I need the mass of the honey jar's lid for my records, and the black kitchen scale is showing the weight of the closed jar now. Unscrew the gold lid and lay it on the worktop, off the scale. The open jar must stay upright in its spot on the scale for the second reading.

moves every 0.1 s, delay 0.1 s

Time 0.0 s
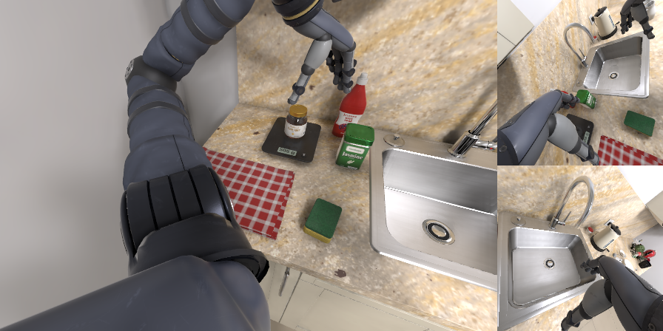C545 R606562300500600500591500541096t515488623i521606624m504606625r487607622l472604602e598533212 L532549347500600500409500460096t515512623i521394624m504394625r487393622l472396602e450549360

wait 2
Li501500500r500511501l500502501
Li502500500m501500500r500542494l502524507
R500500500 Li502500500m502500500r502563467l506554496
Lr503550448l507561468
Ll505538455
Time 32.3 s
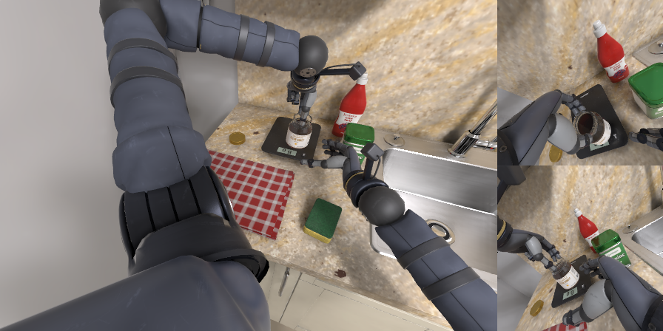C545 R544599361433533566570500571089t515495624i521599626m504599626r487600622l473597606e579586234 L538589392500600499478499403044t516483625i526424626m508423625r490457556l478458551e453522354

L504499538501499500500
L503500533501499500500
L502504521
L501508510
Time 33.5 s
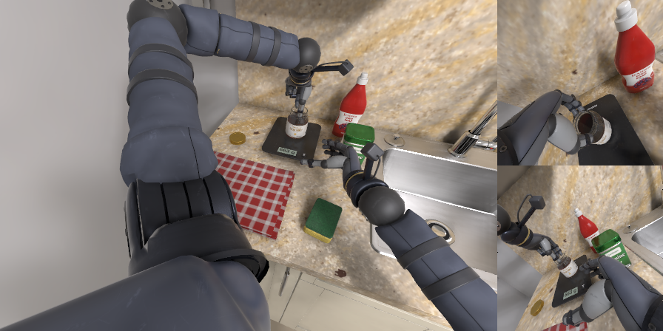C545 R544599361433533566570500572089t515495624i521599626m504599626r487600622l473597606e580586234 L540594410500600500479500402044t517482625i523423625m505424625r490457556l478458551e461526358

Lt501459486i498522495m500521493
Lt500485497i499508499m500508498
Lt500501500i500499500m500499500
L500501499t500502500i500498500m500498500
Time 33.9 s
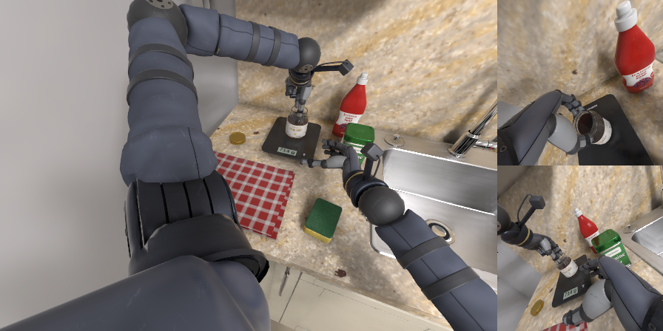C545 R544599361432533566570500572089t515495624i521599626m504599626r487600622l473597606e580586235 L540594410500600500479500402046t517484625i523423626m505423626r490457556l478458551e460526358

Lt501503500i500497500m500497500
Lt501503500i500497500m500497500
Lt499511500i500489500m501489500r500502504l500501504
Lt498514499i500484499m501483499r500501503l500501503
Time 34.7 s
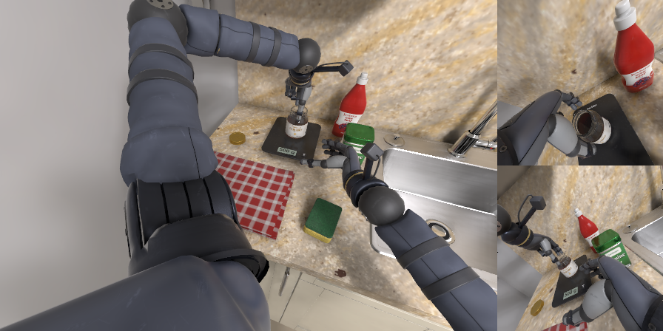C545 R544599361432533566570500572089t515495624i521599626m504599626r487600622l473597606e579586234 L540595409500600500479500402078t515499625i523406626m506407626r490460562l478460556e460526358

R507494493 L500486499i501501500r500500502l500500502
R513490487 L499477493r500500502
R518486483 L496471486r500500502l501500501
R519484481 L492471474
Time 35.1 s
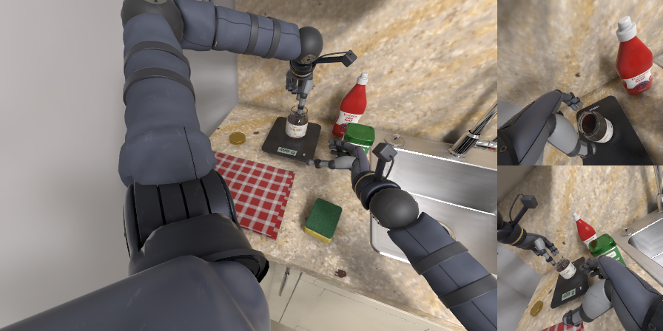C545 R547596358433533566570500571089t515495624i521599626m504599626r487600622l473597606e583585231 L539589408500600500479500402075t515498625i524408626m507408626r490460564l478460558e459524357

R518485481 L489474462
R514488485 L488477456l500501501e480486485
R509492491 L488478457e482483484
R504496496 L490483466
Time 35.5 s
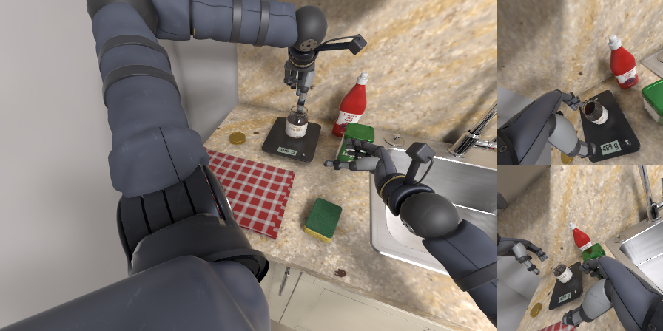C545 R555590350433533566570500571089t515495624i521599626m504599626r487600622l473597606e591580224 L535576392500600500479500402075t515498624i524408626m507408626r490460566l479461560e451519352

L493489477
L496496489
L499499497
R500500500
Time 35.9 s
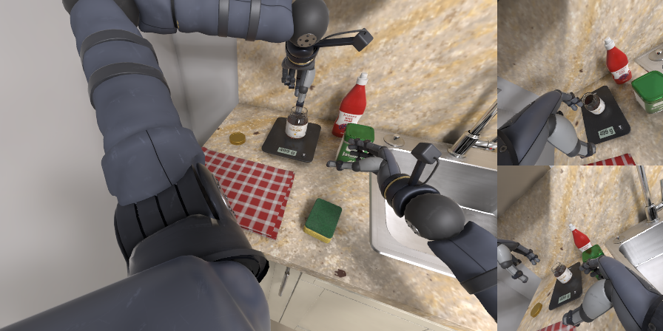C545 R555589350432533566570500572089t515495624i521599626m504599626r487600622l473597606e592579223 L532572383500600500479500402075t515498624i524408626m507408626r490460566l479461560e446516348

hold
hold
hold
hold
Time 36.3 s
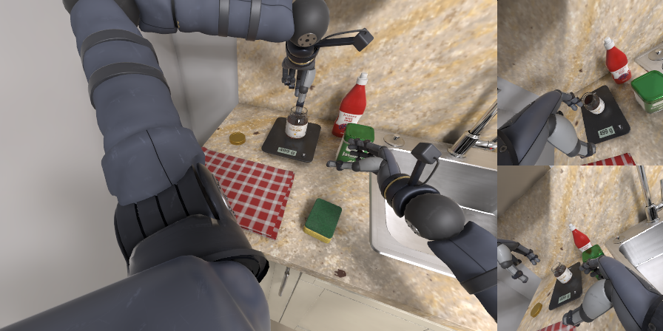C545 R555589350432533566570500572089t515495624i521599626m504599626r487600622l473597606e592579223 L532572383500600500479500402075t515498624i524408626m507408626r490460566l479461560e446516348

hold
hold
hold
hold
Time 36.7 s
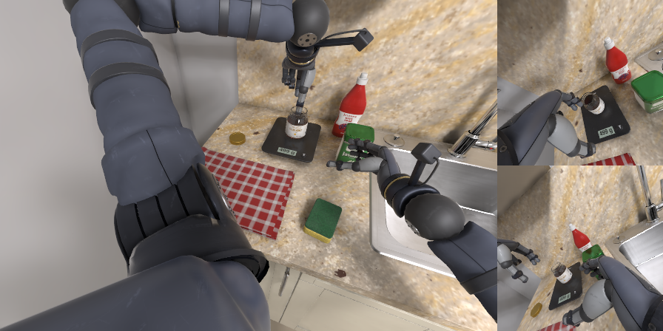C545 R555589350432533566570500572089t515495624i521599626m504599626r487600622l473597606e592579223 L532572383500600500479500402075t515498624i524408626m507408626r490460566l479461560e446516348

done
